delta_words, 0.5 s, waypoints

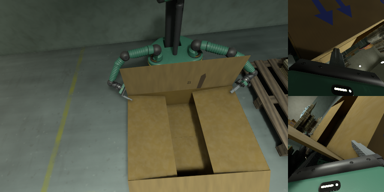R -220 1334 889, 87 34 -36, -50 52 -70, 110. L 742 1359 880, -76 42 -50, 9 -69 -72, 0. Base. Camera 1671, -7 84 54, 100 9 0

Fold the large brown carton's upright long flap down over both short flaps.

R up 12 near 21 tipaway 19 cw 7 tipright 7 open 1 L right 3 down 2 near 2 ccw 1 tipright 1 B500500500
